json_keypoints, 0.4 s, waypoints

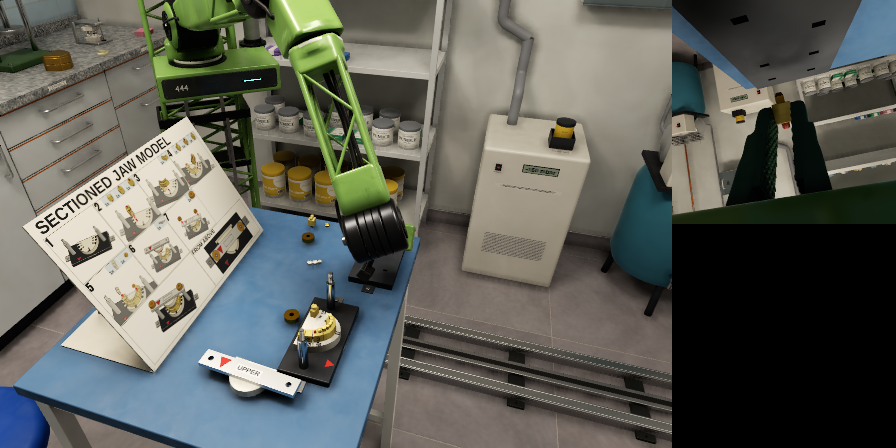R 877 271 919, -66 45 -61, -57 -82 1, 14. Base. Camera 1601 -105 1513, -77 28 -57, 34 94 -1
{"arm": {"points": [955.5, 217.0, 992.0, 886.2, 284.6, 919.1, 866.9, 256.8, 919.5]}, "base": [0.0, 0.0, 0.000]}

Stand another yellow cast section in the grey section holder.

{"arm": {"points": [961.5, 213.9, 959.3, 885.9, 285.4, 898.6, 873.6, 269.7, 898.7]}, "base": [-0.3, -0.5, 0.000]}
